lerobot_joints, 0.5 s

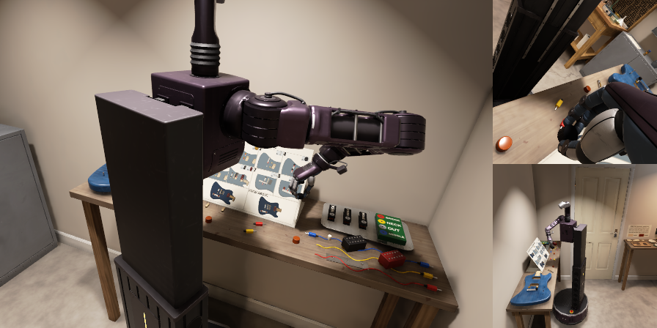R joints 90 52 -118 107 123 -60 -97, 352 -150 169, 0 0 -100, -69 72 0, 14, tips 13 26 105, 21 53 105, 5 52 105, -9 36 47, -18 35 43. Torso joints 836. Base. Camera -400 -476 657, 72 54 -44, 63 -78 7
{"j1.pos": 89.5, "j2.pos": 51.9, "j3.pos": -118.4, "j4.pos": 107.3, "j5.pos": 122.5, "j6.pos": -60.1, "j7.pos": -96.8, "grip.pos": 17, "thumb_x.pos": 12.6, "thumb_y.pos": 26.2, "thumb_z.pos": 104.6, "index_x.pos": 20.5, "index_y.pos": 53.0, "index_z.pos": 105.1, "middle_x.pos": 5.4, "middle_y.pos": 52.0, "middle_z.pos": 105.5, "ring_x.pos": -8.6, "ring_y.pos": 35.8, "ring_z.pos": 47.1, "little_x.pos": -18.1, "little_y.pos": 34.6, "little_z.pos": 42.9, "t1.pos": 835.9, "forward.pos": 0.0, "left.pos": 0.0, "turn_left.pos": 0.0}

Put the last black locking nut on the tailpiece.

{"j1.pos": 89.7, "j2.pos": 51.5, "j3.pos": -118.4, "j4.pos": 107.5, "j5.pos": 122.3, "j6.pos": -59.8, "j7.pos": -96.1, "grip.pos": 1, "thumb_x.pos": 13.6, "thumb_y.pos": 35.4, "thumb_z.pos": 101.6, "index_x.pos": 18.8, "index_y.pos": 48.5, "index_z.pos": 103.4, "middle_x.pos": 5.2, "middle_y.pos": 47.2, "middle_z.pos": 103.3, "ring_x.pos": -8.9, "ring_y.pos": 35.2, "ring_z.pos": 46.7, "little_x.pos": -17.8, "little_y.pos": 34.6, "little_z.pos": 42.9, "t1.pos": 835.9, "forward.pos": -12.7, "left.pos": 64.0, "turn_left.pos": 6.4}
